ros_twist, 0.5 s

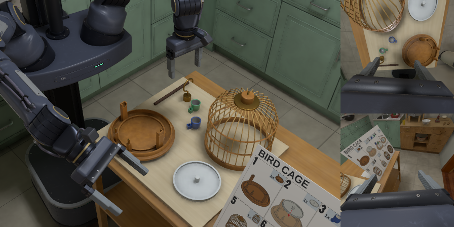R 828 -188 314, 75 43 -50, 50 -87 0, 110. L 499 204 264, 5 0 -100, 3 -100 0, 92. Base. Camera 1328 -454 1115, -57 42 -71, 57 82 3

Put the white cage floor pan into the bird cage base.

right_twist: {linear: {x: 0.000, y: -0.001, z: 0.000}, angular: {x: 0.00, y: 0.00, z: 0.00}}
right_gripper: {position: 0.110}
left_twist: {linear: {x: 0.182, y: -0.099, z: -0.108}, angular: {x: 0.00, y: -0.23, z: 0.11}}
left_gripper: {position: 0.042}
cmd_vel: {linear: {x: 0.000, y: 0.000}, angular: {z: 0.000}}
